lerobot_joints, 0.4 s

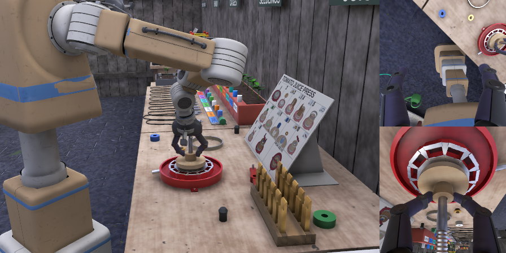R joints 68 53 -96 117 -49 -34 19, 382 -243 83, 36 21 -91, -50 86 0, 30, tips 0 -23 145, 0 23 146. L joints 143 -2 -126 80 -64 58 -102, 396 104 422, 0 0 -100, 0 -100 0, 126, tips 0 75 146, 0 -74 147. Torso joints 582. Base. Camera -453 -960 533, 72 62 -31, 65 -76 -2
{"right_j1.pos": 68.3, "right_j2.pos": 52.6, "right_j3.pos": -96.0, "right_j4.pos": 116.9, "right_j5.pos": -49.0, "right_j6.pos": -33.7, "right_j7.pos": 19.4, "right_grip.pos": 23, "right_thumb_x.pos": 0.0, "right_thumb_y.pos": -23.1, "right_thumb_z.pos": 145.5, "right_index_x.pos": 0.0, "right_index_y.pos": 23.0, "right_index_z.pos": 146.2, "left_j1.pos": 143.4, "left_j2.pos": -1.7, "left_j3.pos": -125.8, "left_j4.pos": 80.2, "left_j5.pos": -64.3, "left_j6.pos": 58.1, "left_j7.pos": -102.0, "left_grip.pos": 100, "left_thumb_x.pos": 0.0, "left_thumb_y.pos": 74.6, "left_thumb_z.pos": 146.0, "left_index_x.pos": 0.0, "left_index_y.pos": -74.0, "left_index_z.pos": 146.6, "t1.pos": 581.6, "forward.pos": 0.0, "left.pos": 0.0, "turn_left.pos": 0.0}

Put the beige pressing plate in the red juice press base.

{"right_j1.pos": 67.2, "right_j2.pos": 52.6, "right_j3.pos": -96.3, "right_j4.pos": 116.3, "right_j5.pos": -47.4, "right_j6.pos": -34.3, "right_j7.pos": 18.0, "right_grip.pos": 27, "right_thumb_x.pos": 0.0, "right_thumb_y.pos": -26.6, "right_thumb_z.pos": 145.6, "right_index_x.pos": 0.0, "right_index_y.pos": 26.3, "right_index_z.pos": 146.3, "left_j1.pos": 143.4, "left_j2.pos": -1.7, "left_j3.pos": -125.8, "left_j4.pos": 80.2, "left_j5.pos": -64.3, "left_j6.pos": 58.1, "left_j7.pos": -102.0, "left_grip.pos": 100, "left_thumb_x.pos": 0.0, "left_thumb_y.pos": 74.6, "left_thumb_z.pos": 146.0, "left_index_x.pos": 0.0, "left_index_y.pos": -74.0, "left_index_z.pos": 146.6, "t1.pos": 581.7, "forward.pos": 0.0, "left.pos": 0.0, "turn_left.pos": 0.0}
